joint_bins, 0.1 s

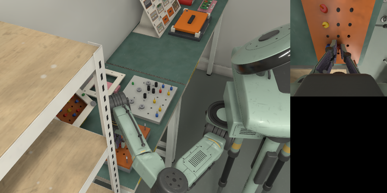R joints -62 102 76 121 -107 -95 47, 621 -6 49, 0 0 -100, -95 32 0, 10. Torso joints 569. Base. Camera 451 755 1094, 6 -71 -71, -100 -8 0

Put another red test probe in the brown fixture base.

128 128 128 128 128 128 128 45 128 128 128 128
